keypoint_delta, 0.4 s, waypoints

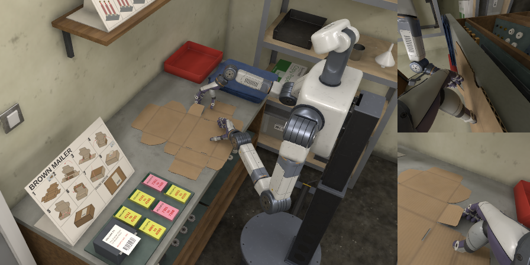R 99 1321 1581, -10 91 -41, -93 6 36, 64, tips 14 7 125, 23 86 126, 4 86 125, -12 86 121, -28 89 109. L 159 1332 1388, -75 53 39, -43 5 -90, 90, tips 14 6 125, 20 -100 125, 4 -99 126, -12 -100 122, -28 -100 105. Base. Camera 1346, 4 69 72, 100 -5 0

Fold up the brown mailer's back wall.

R510518533471429418460427416t500500500i499500500m500500500r500501500 L498521501511507507498514480t523491500i517504500m500500500r500500500l500500500 B500500500
